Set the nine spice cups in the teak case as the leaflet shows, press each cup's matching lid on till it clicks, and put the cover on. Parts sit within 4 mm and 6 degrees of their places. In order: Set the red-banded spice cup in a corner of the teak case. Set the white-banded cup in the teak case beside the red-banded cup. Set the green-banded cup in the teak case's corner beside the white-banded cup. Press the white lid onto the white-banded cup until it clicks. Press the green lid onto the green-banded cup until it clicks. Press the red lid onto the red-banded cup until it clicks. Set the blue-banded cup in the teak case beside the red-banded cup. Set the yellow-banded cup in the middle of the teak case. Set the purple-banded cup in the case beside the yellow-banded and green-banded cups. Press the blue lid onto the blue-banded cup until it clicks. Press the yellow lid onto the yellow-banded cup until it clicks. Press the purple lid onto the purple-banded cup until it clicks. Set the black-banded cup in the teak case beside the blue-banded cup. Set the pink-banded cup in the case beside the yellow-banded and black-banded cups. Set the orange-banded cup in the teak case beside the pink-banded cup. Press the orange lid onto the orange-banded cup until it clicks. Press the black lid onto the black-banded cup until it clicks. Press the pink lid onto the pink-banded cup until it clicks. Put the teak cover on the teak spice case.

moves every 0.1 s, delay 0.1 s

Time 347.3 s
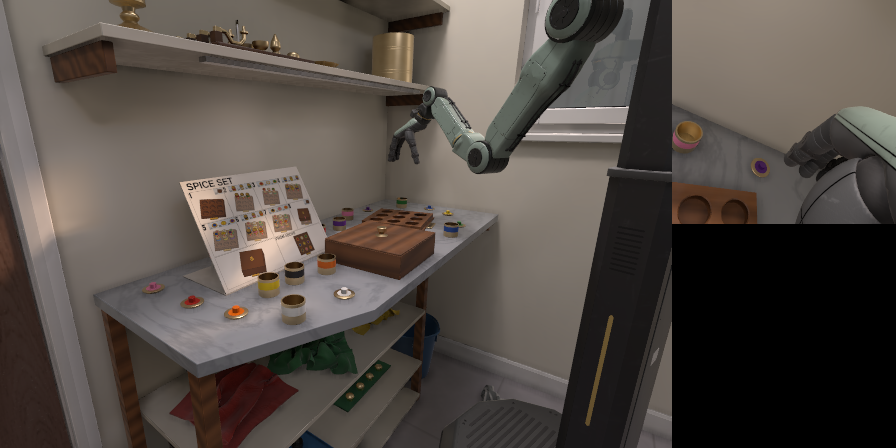C515 R567533619500600500441500581115t519487648i527625649m505626650r484626645e615524531

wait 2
Ri501500500m501500500r500488501
Ri502500500m502500500r500451492
Ri503500500m502500500r502430465
Rm502500500r503439437
Rr504471444
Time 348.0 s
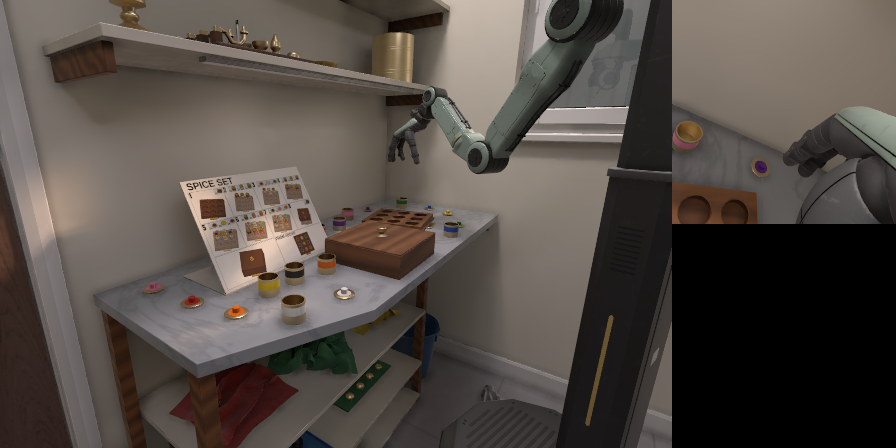C515 R567533619500600500441500581115t519487648i529625649m507626650r483577636e615524531

hold
Rr500500491
Ri500499500
R494503497500499500500t500504501i500494501m500496500
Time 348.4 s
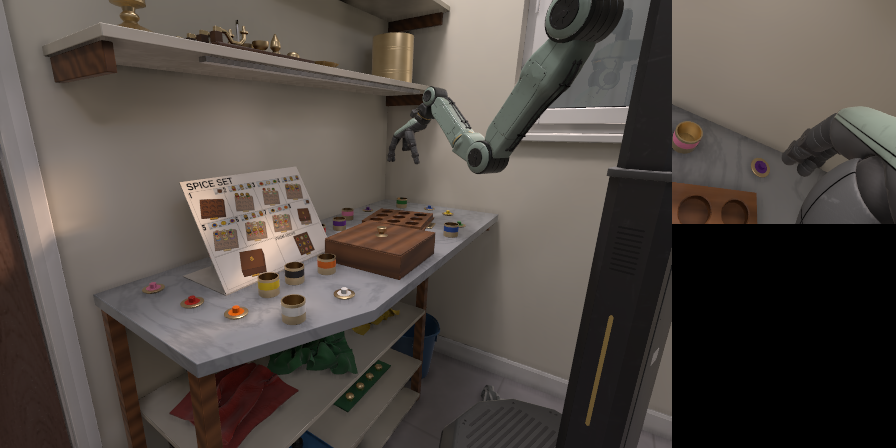C515 R567533619500600500441500581115t519487647i530625649m508626650r487548581e615524531

R486507491500497500500t500507501i500491501m500493500
R474514484500495500500t500510501i500489500m500490500
R462520478500495500500t500510500i500489500m500489500
R455525473500495500500t500510500i501490500m500489500
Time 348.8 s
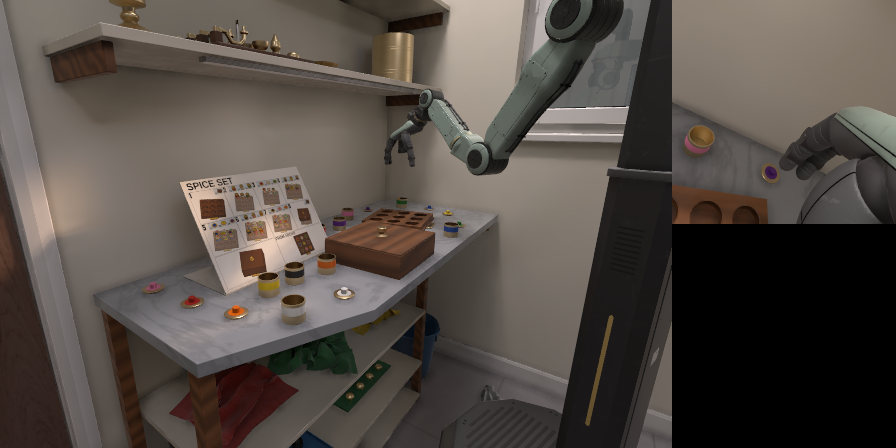C515 R561537615500600500438500578104t520494649i530615650m508619650r487548580e614525528

R453526471500494500500t500511500i501490500m500489500
R452526471500494500500t500506500i500496500m500489500
R452526471500494501500t500505500i500496500m500495500
R451525471500494501500t500504500m500496500
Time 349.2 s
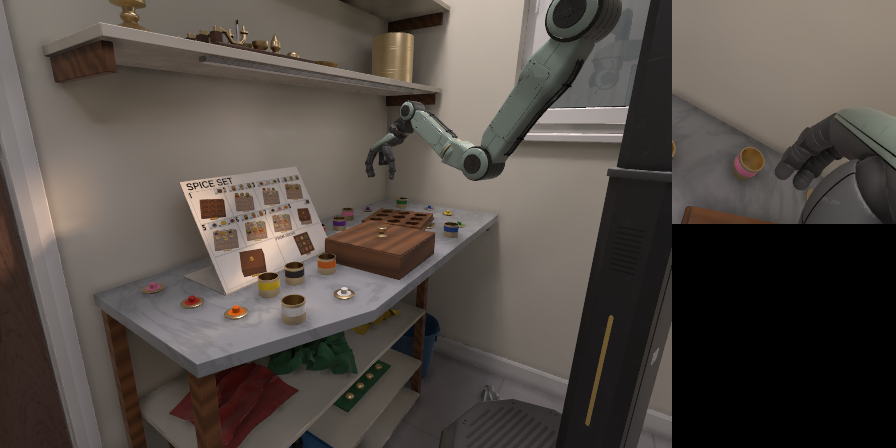C515 R540548603501600500431501573079t520506649i531603650m508605650r487548580e607528520

R451525471500494501500t499500500i500500499m500499500
R450522471501494501500t500510500i500496500m500494499r500500498
R449518470501493501500t500501500i500499500m500499500r500500499
R448510469500493501500t500506500i500496500m500498500
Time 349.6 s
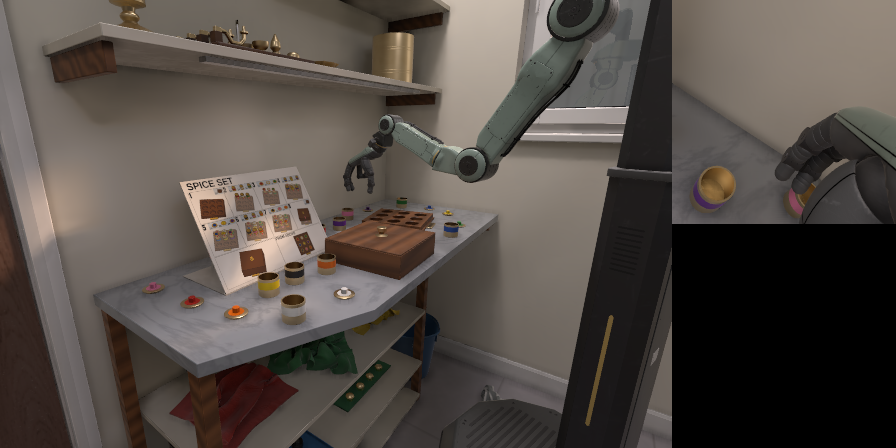C515 R518559590501600500425501566073t519509649i531602650m508601650r487548580e600528515

R447504469500494501500t500498500i500501500m500503501r500500501
R449502470500494501500
R452505472500494501500
R461517478500495501500
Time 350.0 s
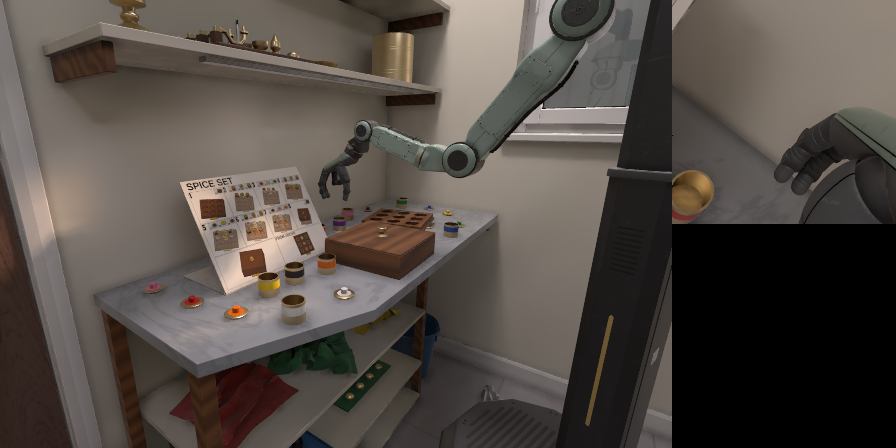C515 R495562577501600500419501558069t519512649i531600650m508601650r487548580e589523512

R473532484500496501500
R485536491500497501500
R494530497
R499519500
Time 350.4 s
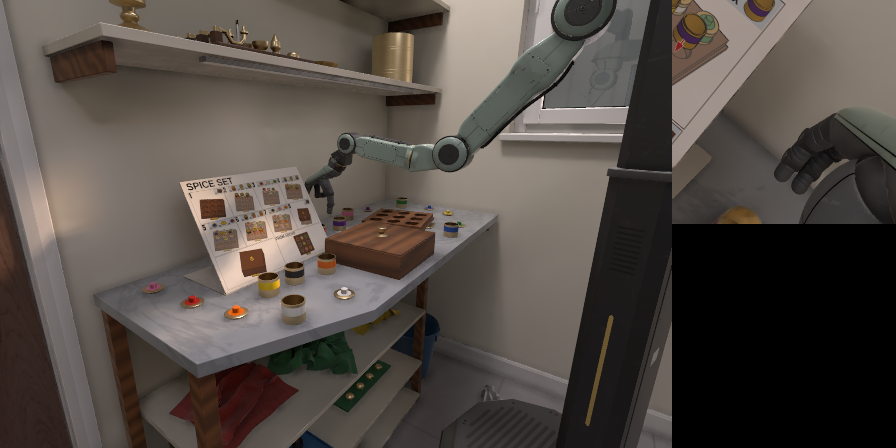C515 R482574569502600499415502553071t519512649i531601650m508602650r487548580e582519511

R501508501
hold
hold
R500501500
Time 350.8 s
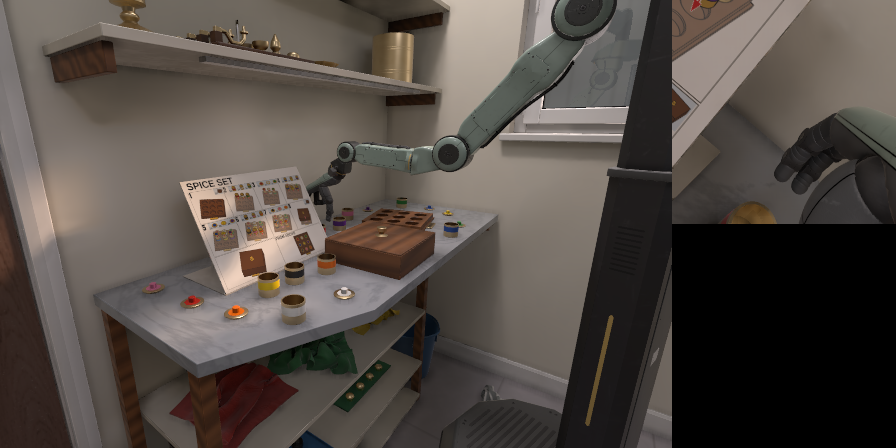C515 R482579569501600500415501553071t519512649i531601650m508602650r487548580e582519511

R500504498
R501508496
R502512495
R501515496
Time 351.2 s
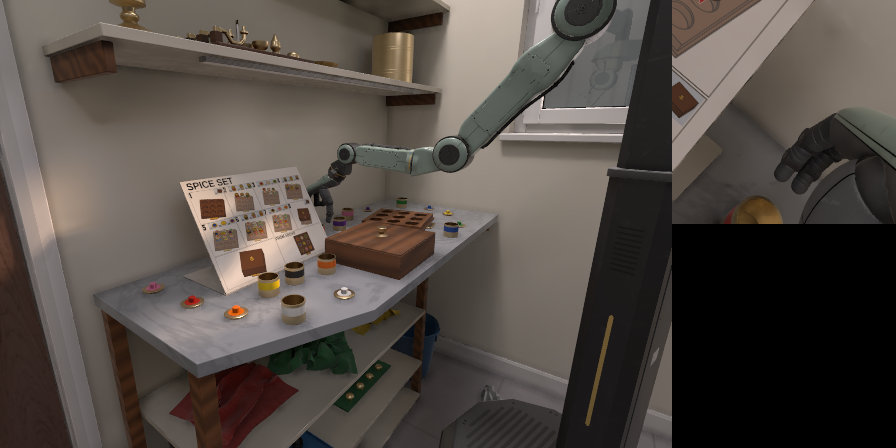C515 R482581568500600500415501553071t519512649i531601650m508602650r487548580e583520511

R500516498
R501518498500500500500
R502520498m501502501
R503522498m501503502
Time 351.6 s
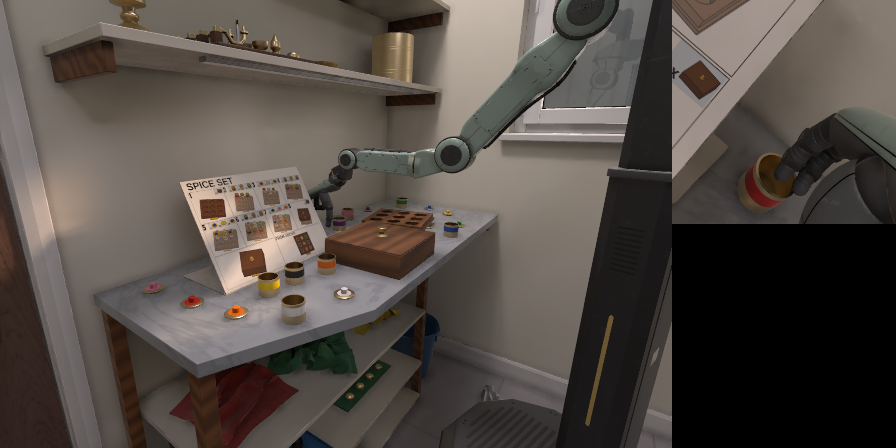C515 R482584568498600502415497553069t519512649i531601650m508599648r487548580e583520510

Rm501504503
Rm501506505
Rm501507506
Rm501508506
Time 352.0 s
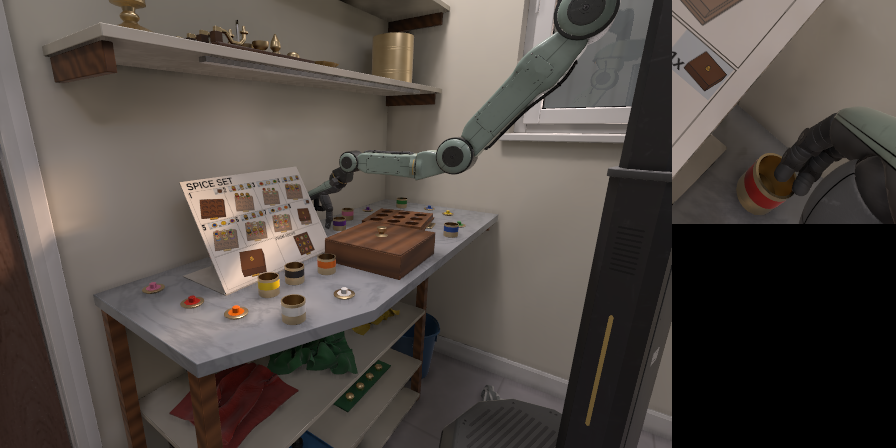C515 R481585568496600504415495553069t519511649i531601650m508598646r487548580e584521509

R504518497m501509506
R503508497494499492500m501510506
R503496498492499490500m500510506
R506487500m500509504
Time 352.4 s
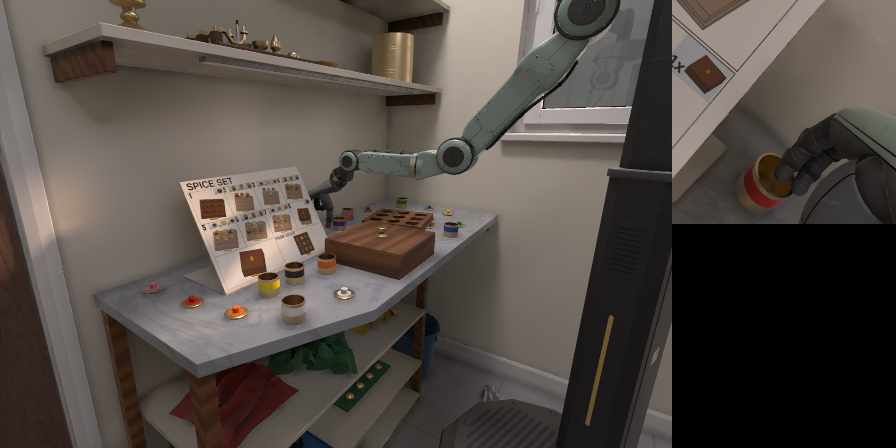C515 R482584568498600502415497552070t519511649i531601650m508600650r487548580e583521510

R511480502
R524474504m500497498
R537474505499499499500m500494497
R548479507m500494497
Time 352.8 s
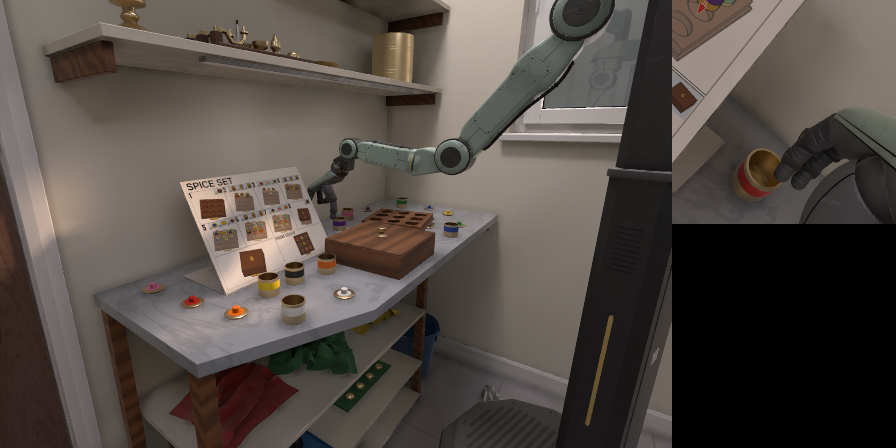C515 R488576568504600498415505552074t519511649i531601650m508608653r487548580e586522510

R555484509499498499500m500497498
R561490510
R563495509499498499500
R563499509
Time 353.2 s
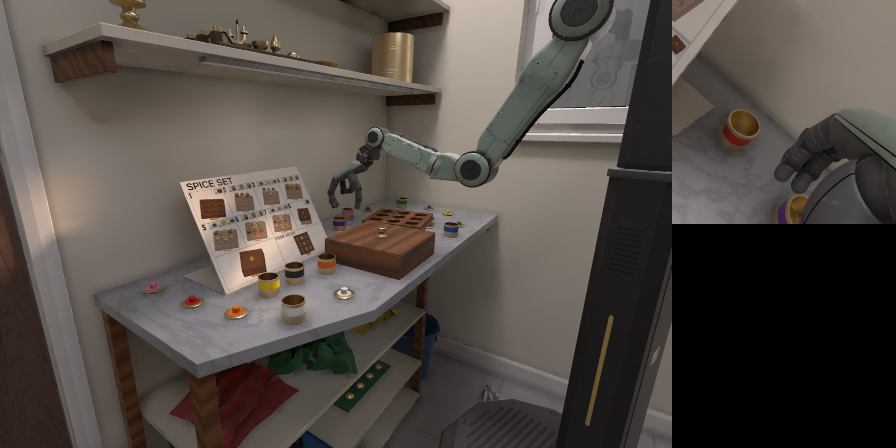C515 R515568572504600497414505550071t519511649i531601650m508601650r487548580e605533506

R560501509499499499500
R548505507499499499500
R531511505
R516511503
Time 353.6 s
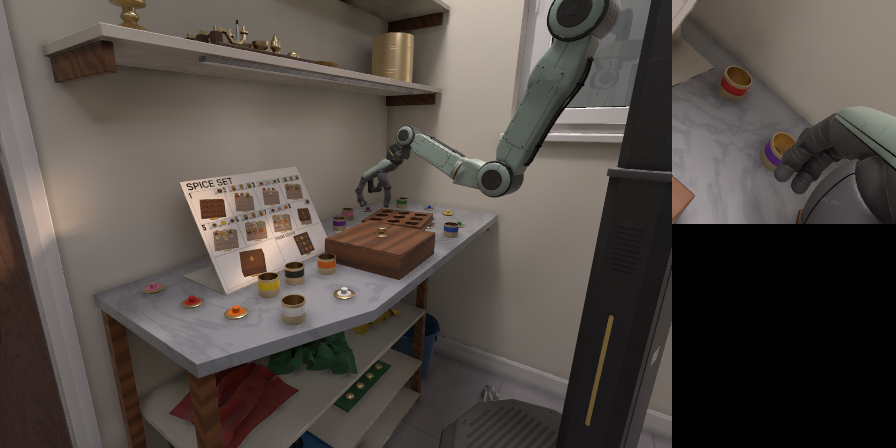C515 R536569574503600497413504548071t519511649i531601650m508601650r487548580e615537503

R506505501
hold
R500500500
hold
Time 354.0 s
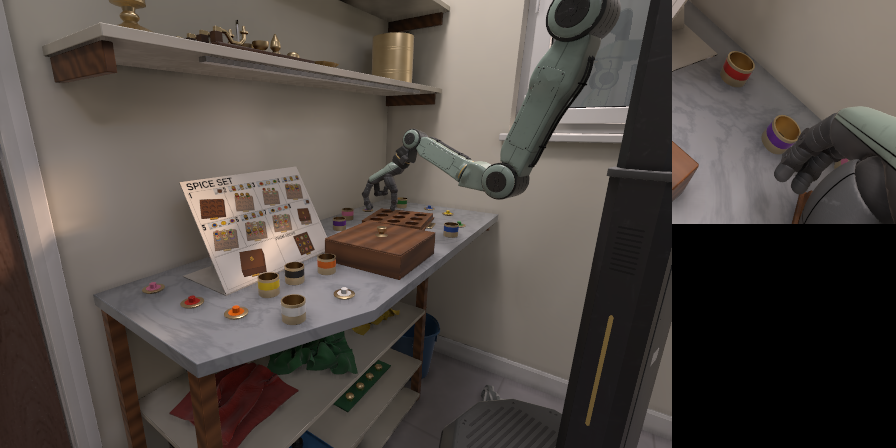C515 R540572575504600496413506548071t519511649i531601650m508601650r487548580e617537502

B504500503
B514500511
B526501522
R497502502500499499500 B538501532
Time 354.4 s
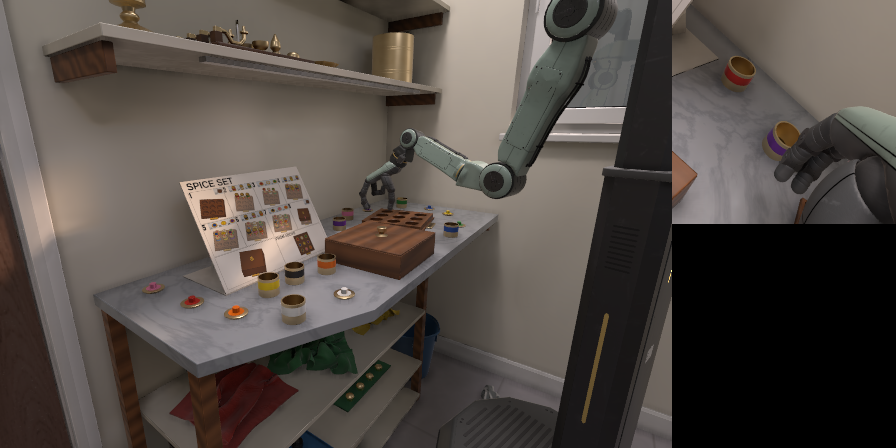C515 R536571575504600497412505546071t519511649i531601650m508601650r487548580e615537503

B547502538
B552502543
B552502543
B550502541
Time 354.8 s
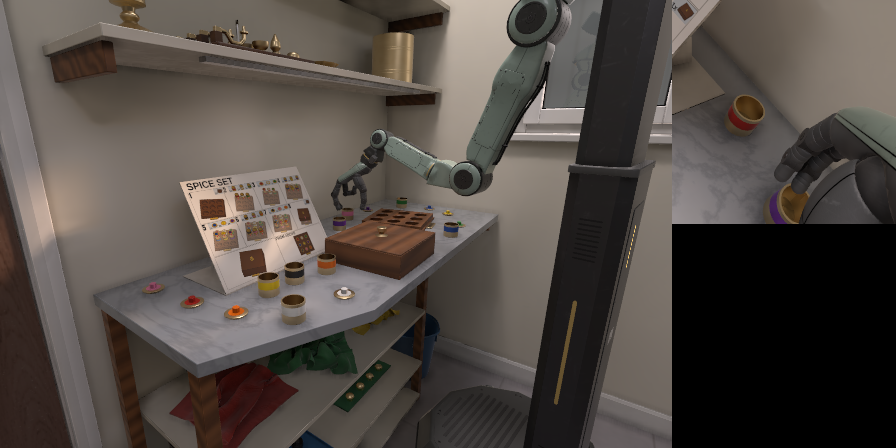C515 R508572577505600497406506534071t519511649i531601650m508601650r487548580e598537514

B543502536
B534501527
B522501517
R503498500 B509500507
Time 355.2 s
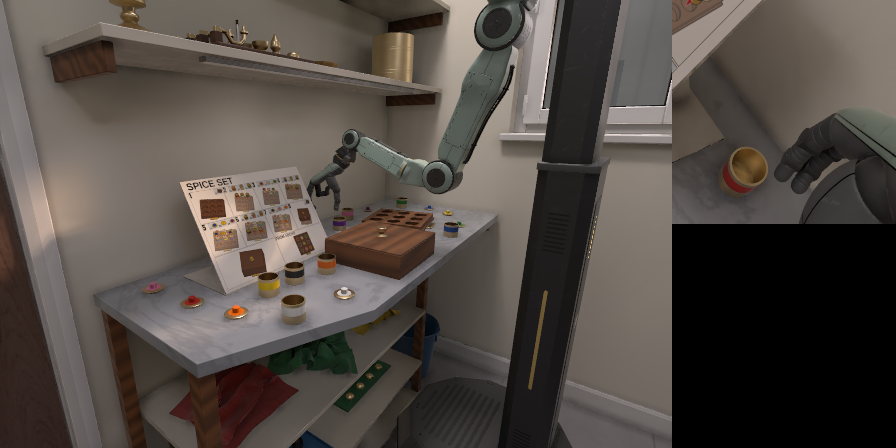C515 R486572576506600498403506525071t519511649i531601650m508601650r487548580e580537523

hold
hold
hold
hold
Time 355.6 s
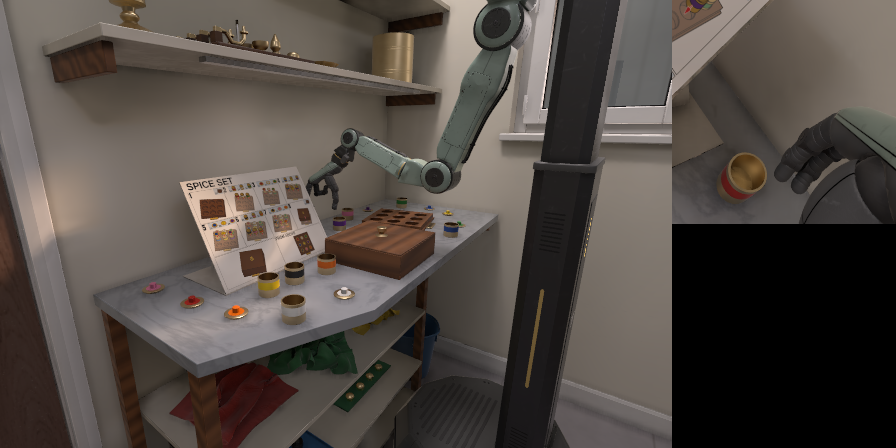C515 R486571576505600498403506524071t519511649i531601650m508601650r487548580e578537524

hold
hold
hold
hold
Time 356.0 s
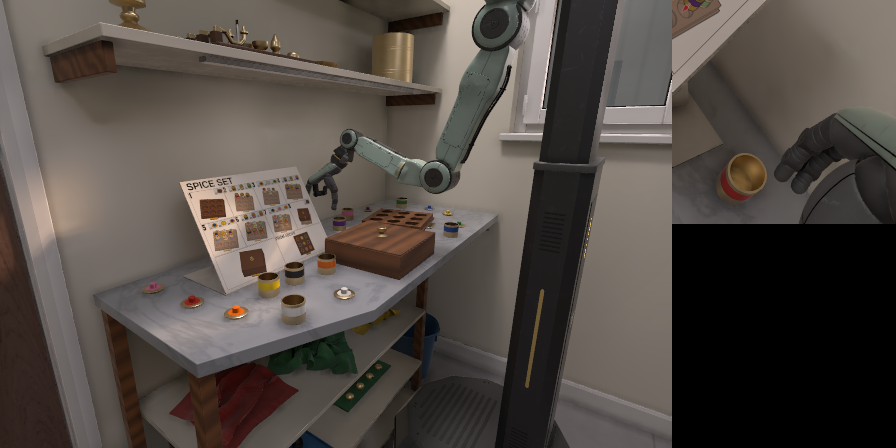C515 R486572576506600498403506524071t519511649i531601650m508601650r487548580e578537524

hold
R493504498501504503500
R486507495502508505500
R479510492502512504500
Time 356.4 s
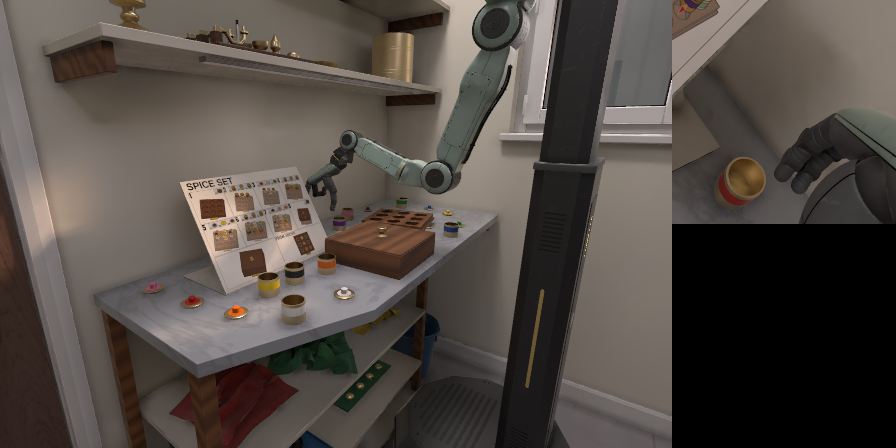C515 R482573575502600499405502530071t519511649i531601650m508601650r487548580e579538522

R473510491501515502500
R472506492501514501500
R477503494501511500500
R486506496500508500500
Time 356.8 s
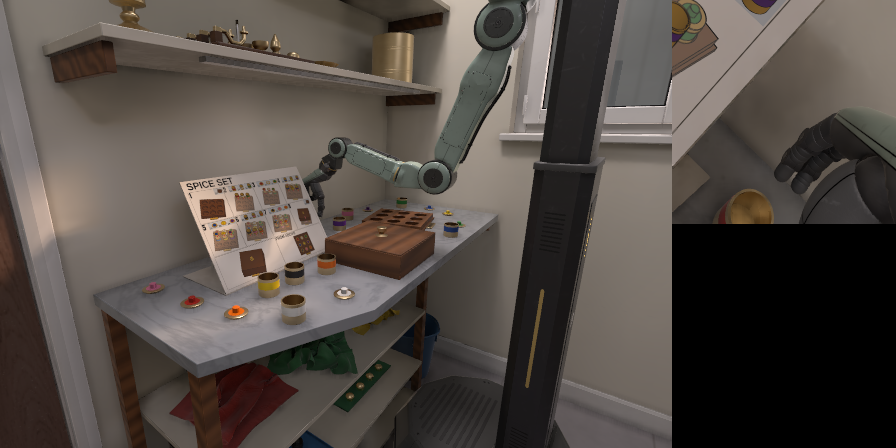C515 R472576572501600500412501547071t519511649i531601650m508601650r487548580e575537521

R494511497500504501500
R498508499500502501500
hold
hold
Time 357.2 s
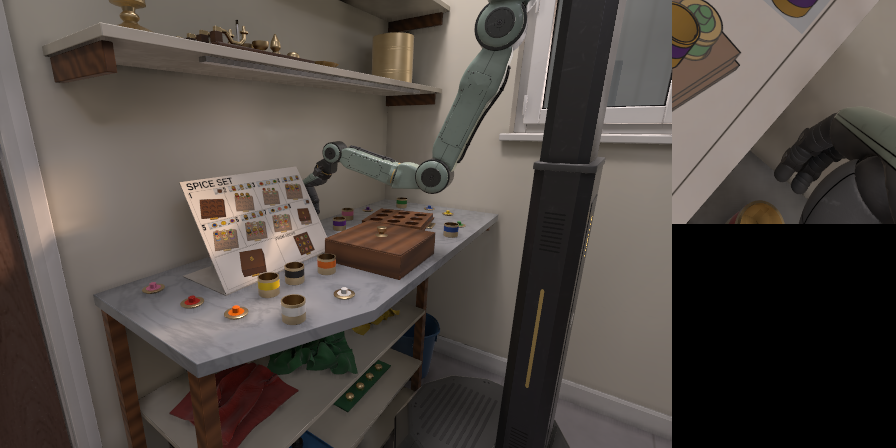C515 R469579571500600499415500553071t519511649i531601650m508601650r487548580e573536520

hold
R501509500t500503500i500496500m500497500
R501518500t500506500i500493500m500493500
R500520500t500509500i500490500m500490500
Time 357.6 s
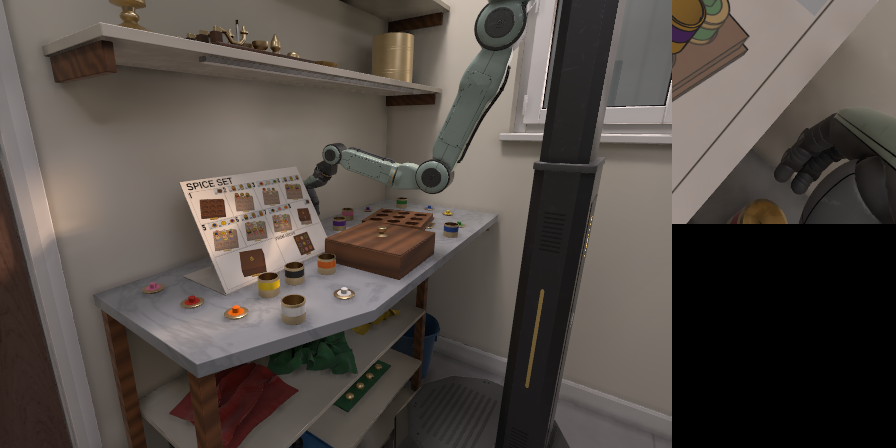C515 R470582571500600499415501552068t520512649i531599650m508600650r487548580e573537520

R500517500t500511500i500489500m500489500
R500514500t500510500i500489500m500489500
R500510500t500509500i500495500m500495500
Rt500498500i500499500m500499500
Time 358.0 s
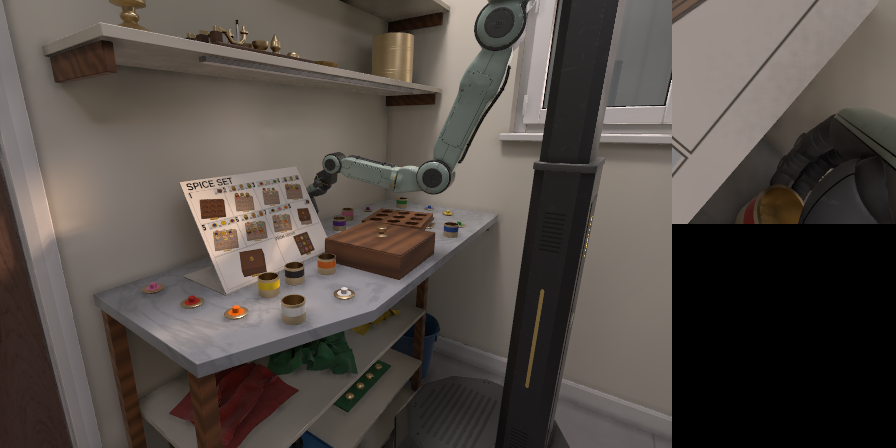C515 R469589571500600499415500552046t519522649i531587650m508588650r487548580e574537520

R501502500t500503499i499499499m500499499r500500499
Rt501507498i499496499m500496498r500500497
R500499500t501512498i499495499m500495499r500500496
R500490500
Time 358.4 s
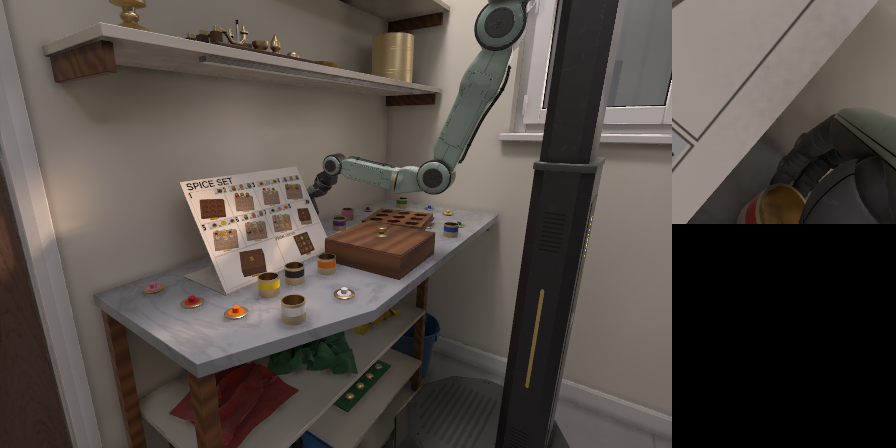C515 R469590571500600500415500552046t520522648i531587650m508587649r487548578e574537520

R501479500501501500500i500494499m500495499r500500496
R505475503501503500500i500493499
R512476506500504500500m500494498r500500497
R524475513499505500500r500501497
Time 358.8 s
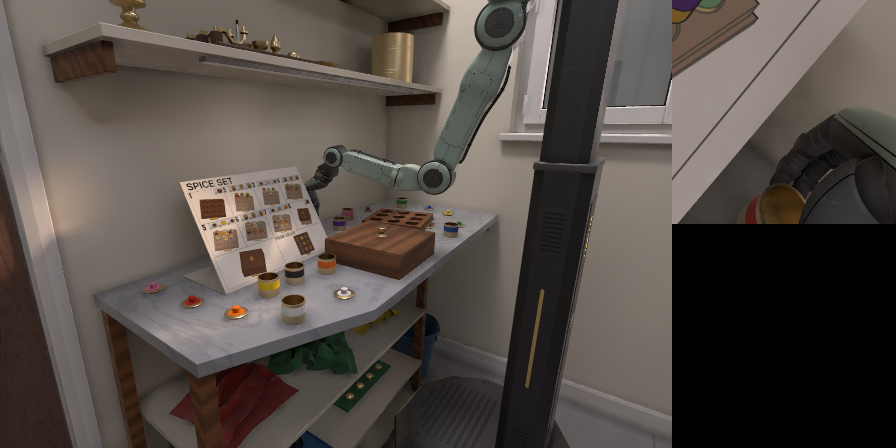C515 R471581572500600501416500555045t520523648i531587650m508587650r487549574e574537520

R536475520500507500500
R544477523500508499500t500511498m499495499r500501497
R548480525500509499500
R549486527500510499500r500501497
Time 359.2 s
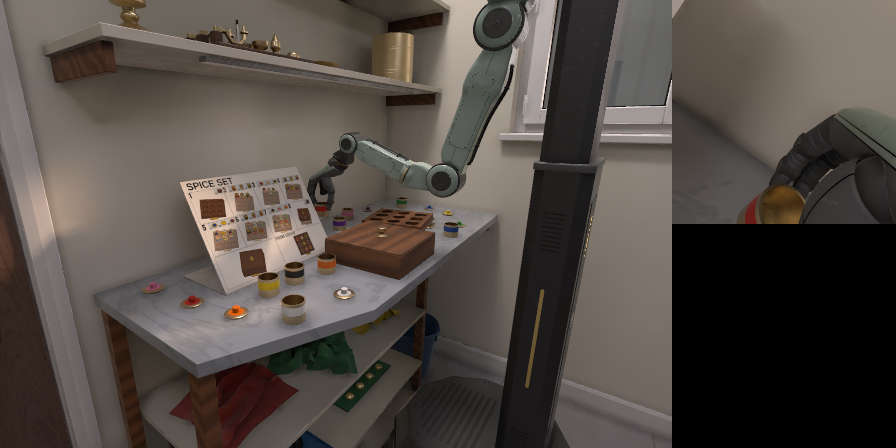C515 R488571581499600500423499564045t519523648i531586650m508587649r487550570e581539519

R550491527499511499500
R552495528499511499500
R553499528500511499500t501511499r499501499
R552500528501510499500
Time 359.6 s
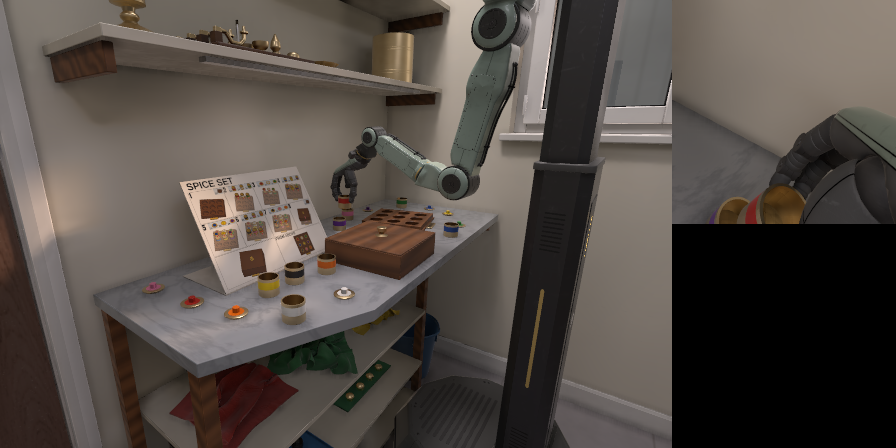C515 R510567592499600499434500575045t519523648i531586650m508587650r487551568e590541517

R551500528501510499500
R549502526500510499500
R544503524500509499500
R532508518500507499500
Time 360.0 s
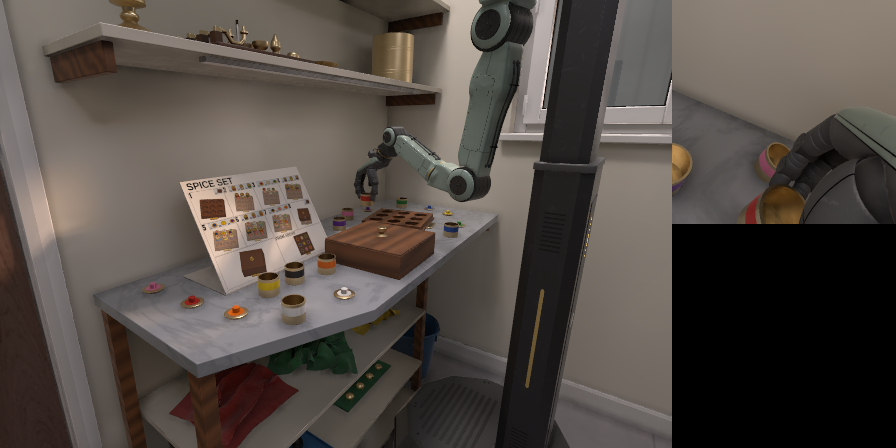C515 R532568604499600499446500584045t519523649i531586650m508587650r486551567e596542515

R520511511501506499500
R509508505
hold
R500500500
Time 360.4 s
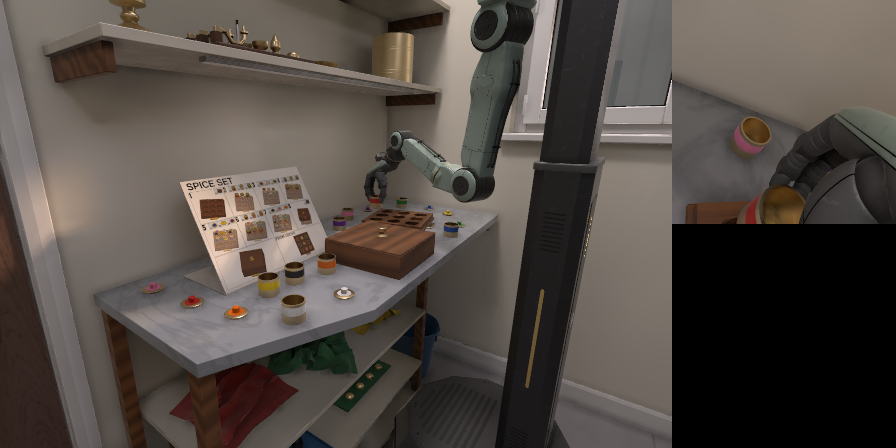C515 R540571608500600500452500588045t519523649i531586650m508587650r486551567e599542513

hold
R501501500
R500509500
R500518500
R500522499
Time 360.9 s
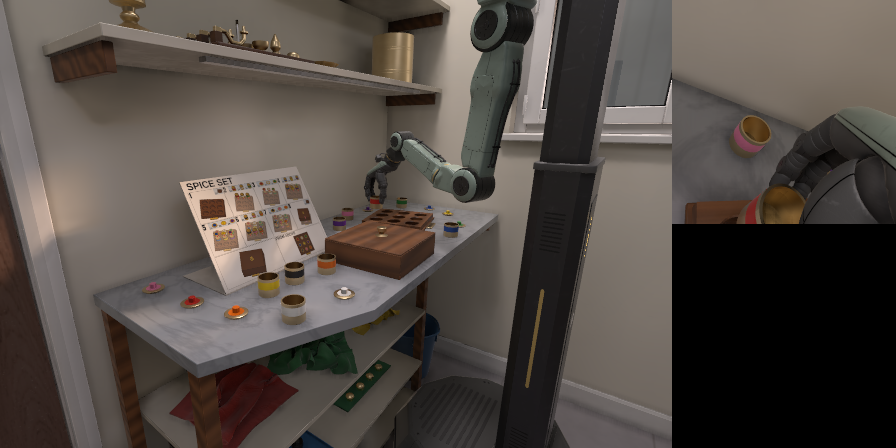C515 R540572608500600500452500588045t519523649i531586650m508587650r486551567e599542513

R501523499
R501520499
R500516500500500500500
R500512500
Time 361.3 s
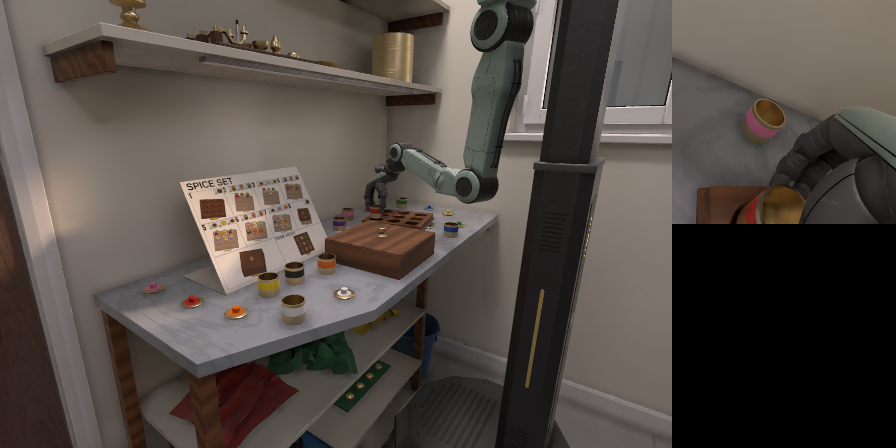C515 R540582608500600500452500588045t519523649i531586650m508587650r486551567e600543510

R500511500t502512498i499494499m500495499
R500509500
R500508500
hold
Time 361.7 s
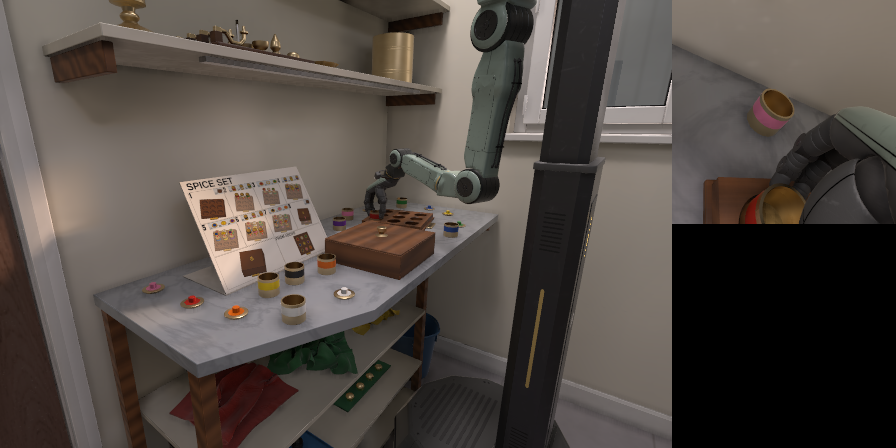C515 R540587608500600500452500588045t520523649i531586650m508587650r486551567e601543510

hold
R500503499
hold
Rt501508499i499496499m500496499
R500502500t500503500i500498500m500499500
R500501500t500499500i500501500m500501500
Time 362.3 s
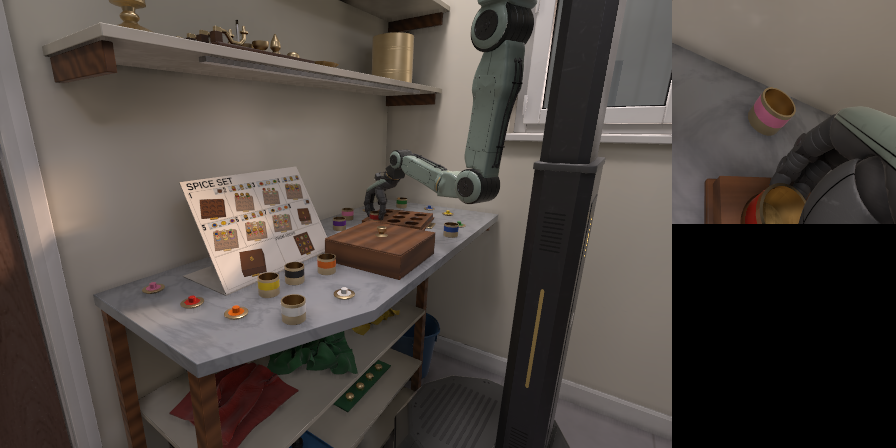C515 R540588608500600500452500588045t520523649i531586650m508586650r486551567e601543510

R500500500
R500497500t500499500i500501500m500501500
R500486500i500501500m500501500
R500474499500498500500t500497500i500503500m500503500
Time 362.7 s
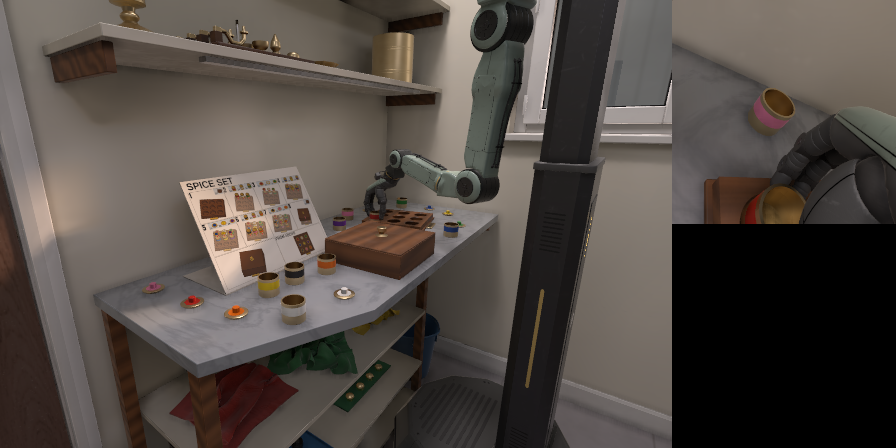C515 R540587608500600500452500588049t520521649i531588650m508588650r486551567e601543510

R499471496500495500500t500493500i500507500m500508500r500499503
R497473490499493500500t500491500i500510500m500511500r500499506
R491477475499491500500t500492500i500510500m500510500r501499506
R485480460500489500500t500496500r501499507
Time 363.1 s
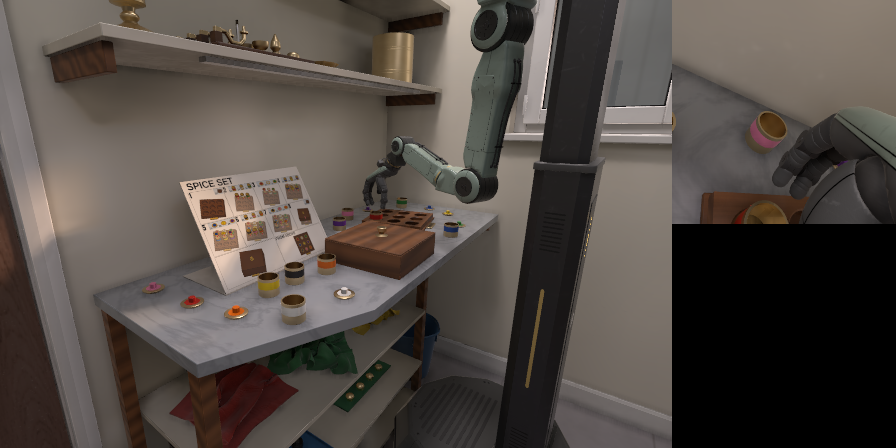C515 R539574604500600500445500584064t519513649i531596650m508597650r486550571e600543511

R482482448500488500500r500499506
R481483442499487500500r500499505
R480485440499487500500r500499503
R480486440499487500500
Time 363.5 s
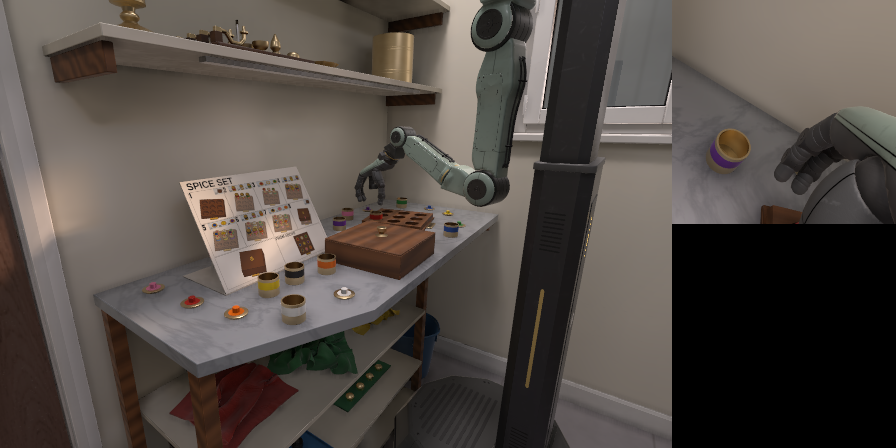C515 R530566581500600501430499572071t519511649i531601650m508601650r486549578e605543503

R480488440498487500500
R479489440498487500500
R479491440499487500500
R480492441499487500500
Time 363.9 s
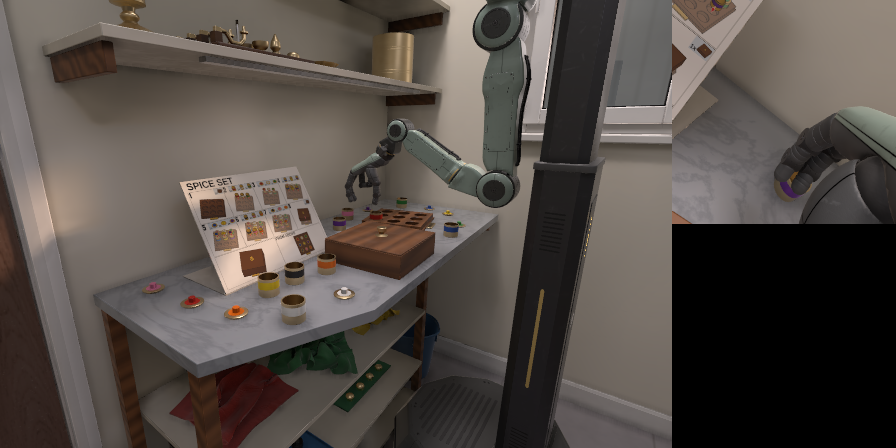C515 R521561555501600501418500557071t519511649i531601650m508601650r487548579e611542499

R480494442498486500500
R480495442498486500500
R480497441498486501500
R480498441498486501500
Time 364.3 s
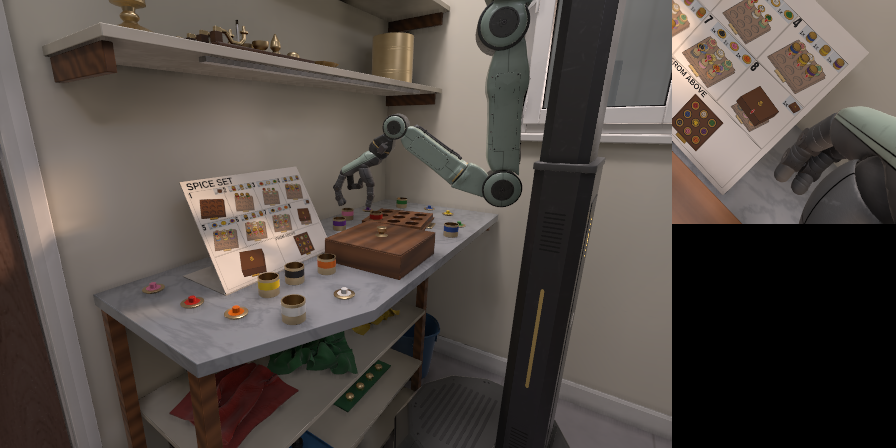C515 R512558530501600501408500540071t519511649i531601650m508601650r487548579e614542501

R479499440498486500500
R479501439499485500500
R478502438499485500500
R478503438498485500500
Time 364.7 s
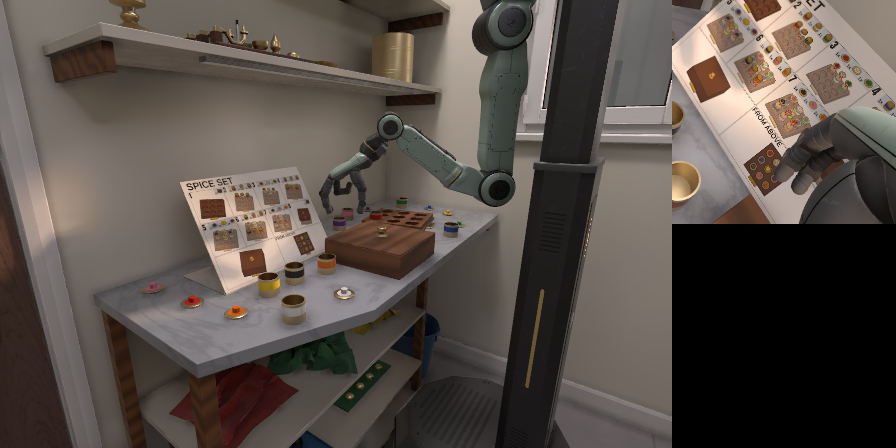C515 R503558504501600502402501519071t519511649i531601650m508601650r487548579e609543504

R479504438498486501500
R479506437498486501500
R479507438499486500500
R479508438499486500500
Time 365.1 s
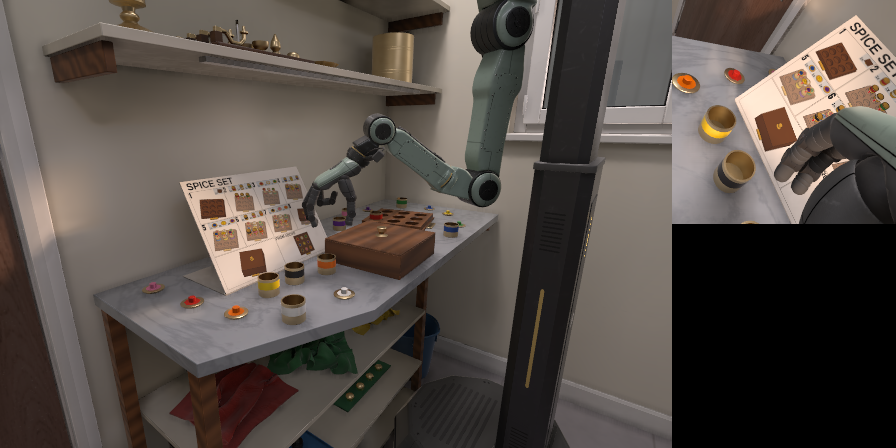C515 R494560477501600501400501498071t519511649i531601650m508601650r487548579e598543503

R479509438498487500500
R479510439498487501500
R479512439499487501500
R480514440499487501500
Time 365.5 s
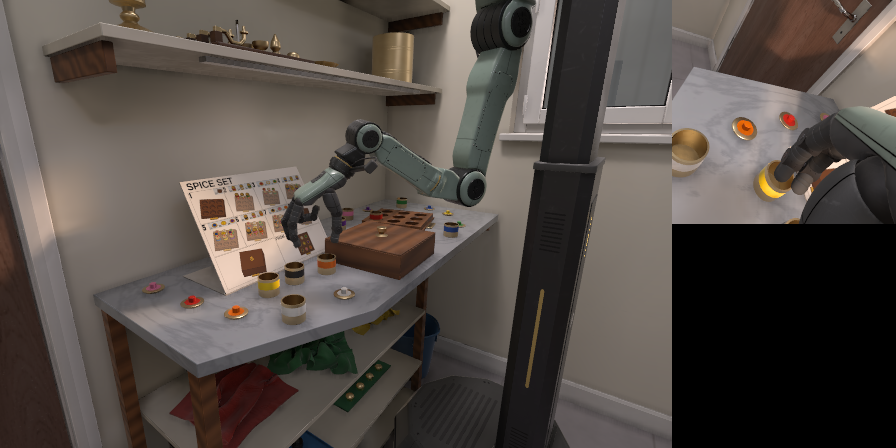C515 R484564450501600501402501478071t519511649i531601650m508601650r487548579e585541496

R481518443498486501500
R482523448498486500500
R487525462499488500500
R493524478499491501500
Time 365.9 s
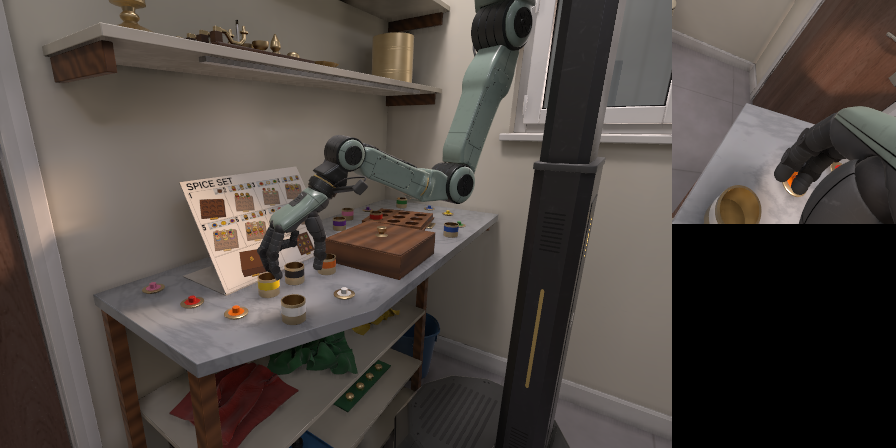C515 R476573427502600501409502459071t519511649i531601650m508601650r487548579e574537486

R497517490498495501500
R499507498499498501500
R500501500
hold
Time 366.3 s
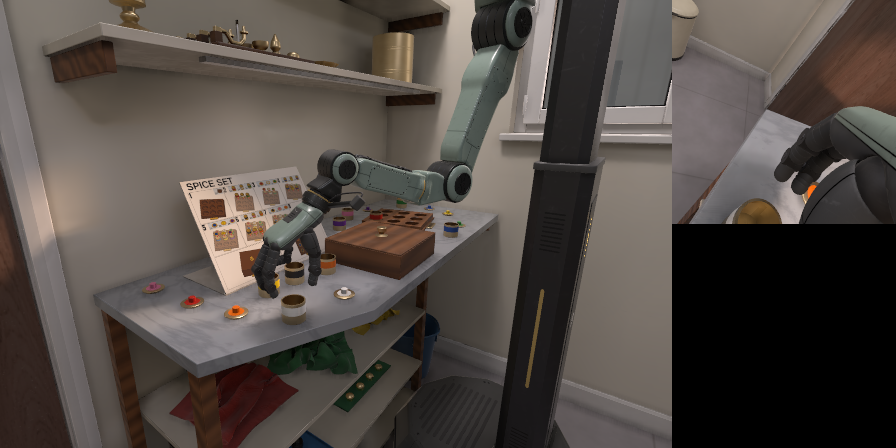C515 R475579423501600501412501452071t519511649i531601650m508601650r487548579e571535484

Rt500501500i500499500m500499500
R501507499t500504500i500495500m500496500
R501516499499500500500t500508500i500492500m500492500
R501520499t500510500i500490500m500490500
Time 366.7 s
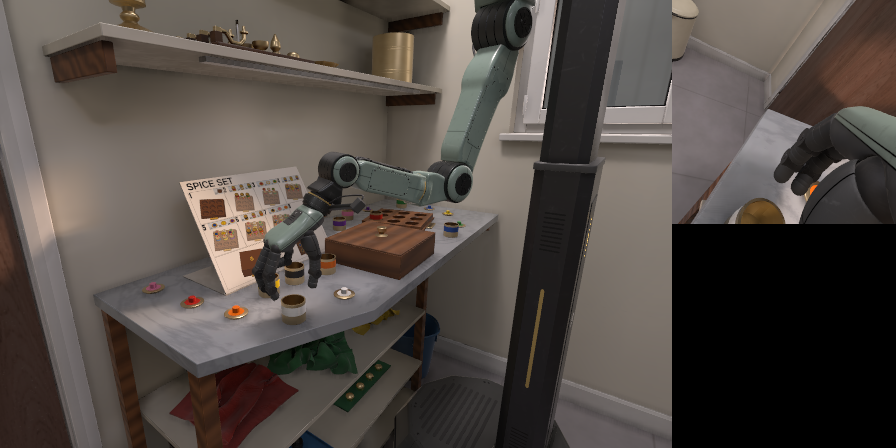C515 R475581423501600501412501452067t520513649i531598650m508599650r487548579e572536485

R500519500t500511500i500489500m500489500
R500515500t500510500i500495500m500494500
R500510500500500501500t500508500i500495500m500495500
R501506500t500499500i500499500m500499500
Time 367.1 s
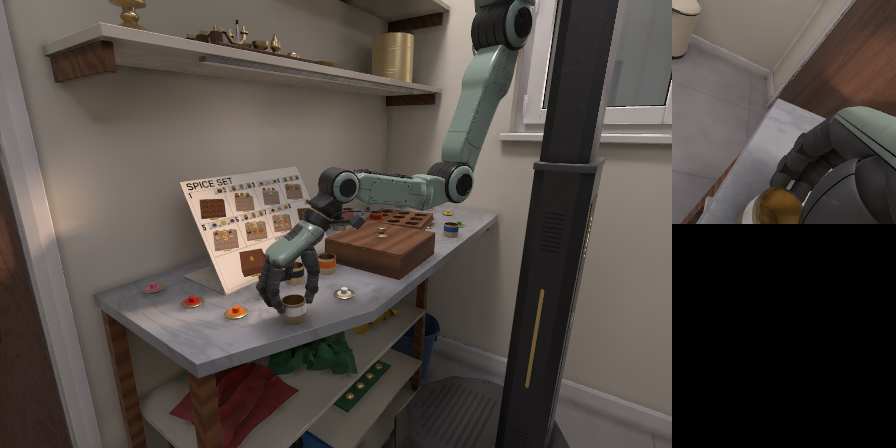C515 R475588422501600500412501452046t520523649i531588650m508589650r487548579e573536485

Rt500503499i499497500m500497499r500500499
Rt501508498i499496499m500495498r500500496
Rt501511498i499495499
R500492501500501500500t501512498i500494499m500493499r500500496
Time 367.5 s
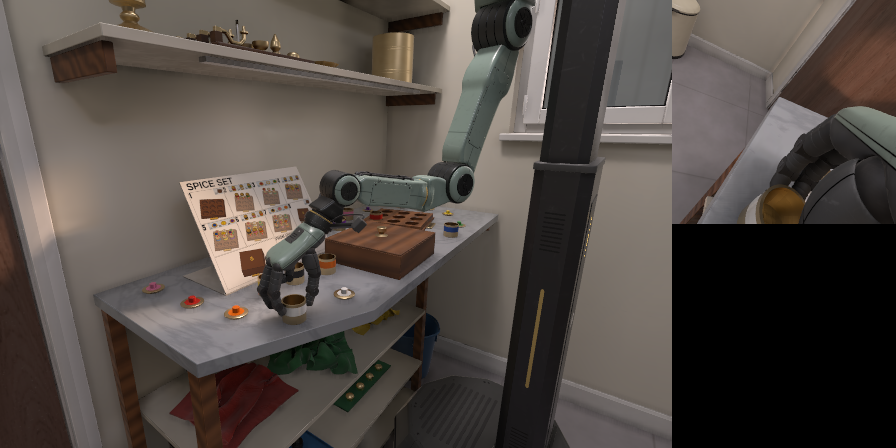C515 R475589422500600500412500452045t520523649i531586650m508587649r487548577e573536485

R500480501500502500500r500500497
R500473503500504500500r500500497
R502473507500506500500t500511498r500501497
R507475519500508500500
